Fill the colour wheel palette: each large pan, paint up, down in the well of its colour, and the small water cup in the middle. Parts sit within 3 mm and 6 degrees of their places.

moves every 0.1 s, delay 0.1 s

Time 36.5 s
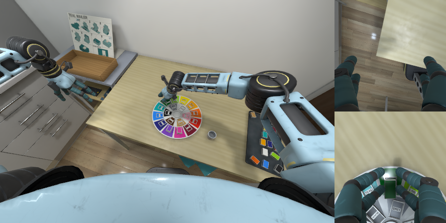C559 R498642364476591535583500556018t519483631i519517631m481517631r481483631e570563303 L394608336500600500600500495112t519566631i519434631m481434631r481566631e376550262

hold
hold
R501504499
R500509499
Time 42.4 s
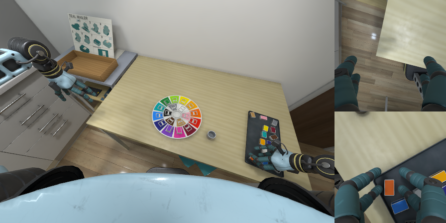C559 R606644278474590534579500561030t519477631i519523631m481522631r481477631e613555193 L394608337500600500600500495112t519566631i519434631m481434631r481566631e376551263

R500500499
hold
hold
R499500499
R499501500
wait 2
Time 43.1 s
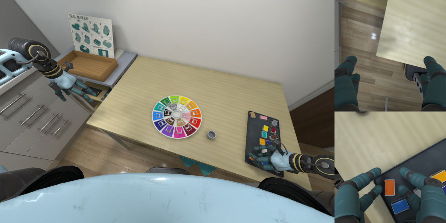C558 R606644278474590534580500561030t519477631i519523631m481522631r481477631e613555194 L394608337500600500600500495112t519566631i519434631m481434631r481566631e376551263

hold
R499505499
R498510499
R498513499
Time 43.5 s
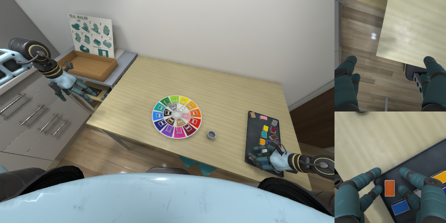C558 R606645278474591534579500561030t519477631i519523631m481522631r481477631e613555194 L394608337500600500600500495112t519566631i519434631m481434631r481566631e376551263

R499513499
R500510499
R500507499
R500504499
